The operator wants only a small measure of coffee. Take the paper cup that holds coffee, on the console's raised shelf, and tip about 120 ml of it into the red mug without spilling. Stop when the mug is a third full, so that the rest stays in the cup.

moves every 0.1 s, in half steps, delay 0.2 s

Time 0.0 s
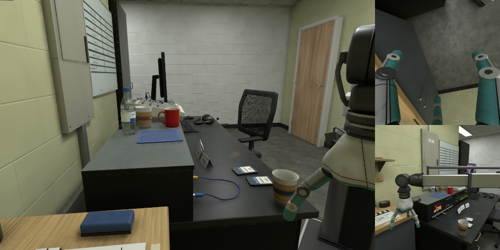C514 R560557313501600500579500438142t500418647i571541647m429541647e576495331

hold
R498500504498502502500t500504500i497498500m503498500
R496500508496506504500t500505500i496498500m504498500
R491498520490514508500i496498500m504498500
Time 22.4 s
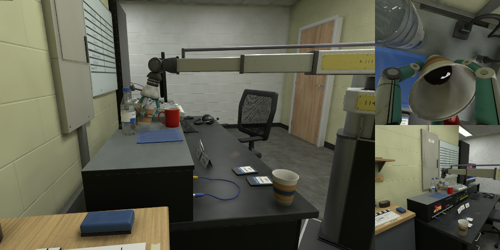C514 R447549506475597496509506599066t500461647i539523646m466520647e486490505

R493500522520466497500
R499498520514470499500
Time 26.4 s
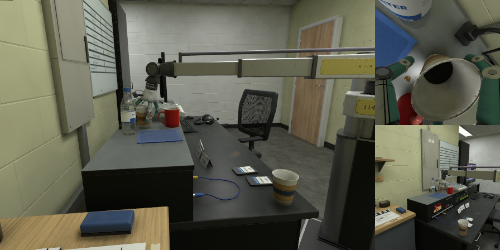C514 R446554514477597503469490595109t500440646i559534646m448530647e485494508

R502492500500500512500t500490500i511506500m491506500
R502488502503500518500t500489500i509505500m490506500
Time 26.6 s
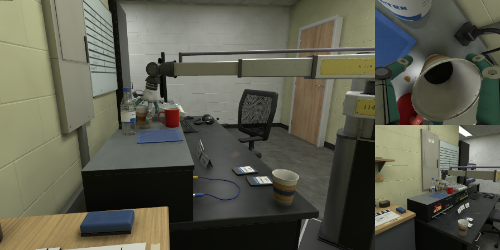C514 R446553514473596503470489595124t500433647i566538646m442533647e486494508

R498484504503500524500t500490500i504502500m490505499
R498478504503500528500t500493501m492505500
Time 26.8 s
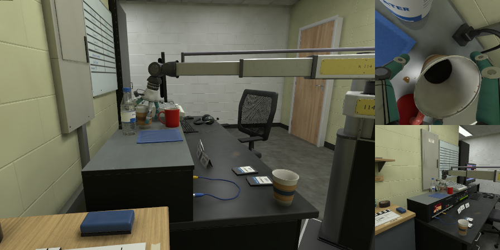C514 R446552514468595504470486595135t500427647i571541646m437536647e489494508

R498470504505500534500t500495501m495503500
R500464502505500536500t500497500i499500500
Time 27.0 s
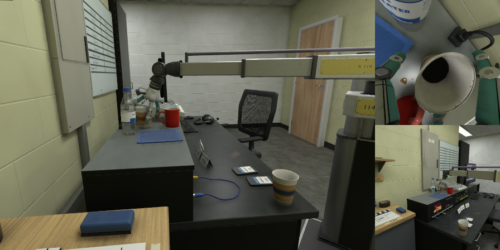C514 R445550515459591505472483594142t500421647i572541646m431540646e495494508

R502458502505500536500
R502454500507500536500
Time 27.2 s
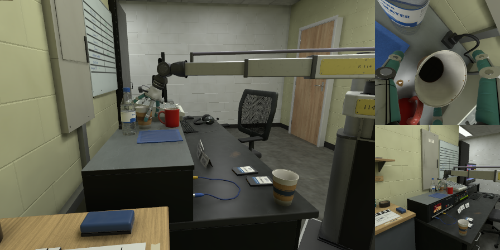C514 R445545515445583507475476594142t500419647i571541646m429541647e501494507

R504450500507500538500
R510446498507500538500
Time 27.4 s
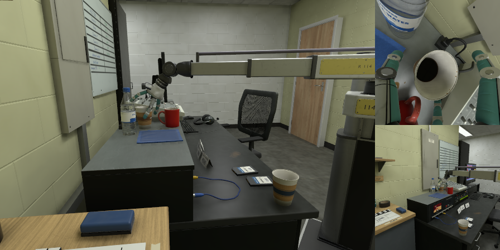C514 R445540515434575509479470593142t500418647i571541646m429541647e508494506

R524444495509502536500
R546448490509502532500
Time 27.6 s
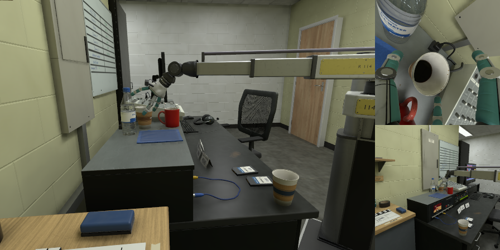C514 R446534515424565511484465592142t500418647i571541646m429541647e515494505

R573464483507502522500
R595480480504502512500
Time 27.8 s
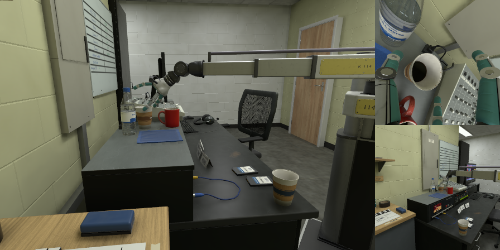C514 R451528514418556513488461591142t500418647i571541646m429541647e523494502

R605492478504502504500
R607498478
